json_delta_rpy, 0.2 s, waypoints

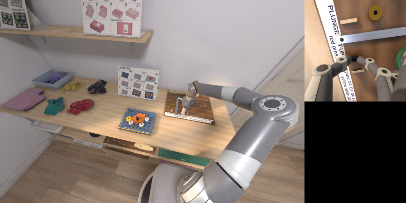R 635 23 34, 3 7 -100, 97 -22 2, 13, tips 0 -21 176, 30 119 162, 0 15 178, -30 117 164. Base. Camera 18 174 758, 67 15 -72, 21 -98 0

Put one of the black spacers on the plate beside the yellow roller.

{"arm": {"position": {"x": -1.1, "y": 5.8, "z": 10.9}, "rotation": {"roll": -0.1, "pitch": -0.3, "yaw": 0.0}, "grip": 0.00, "thumb": {"thumb_x": 0.0, "thumb_y": 3.9, "thumb_z": -0.8}, "index": {"index_x": 0.0, "index_y": -7.0, "index_z": 5.0}, "middle": {"middle_x": 0.0, "middle_y": -4.4, "middle_z": -1.5}, "ring": {"ring_x": 0.0, "ring_y": 0.9, "ring_z": -1.6}}}
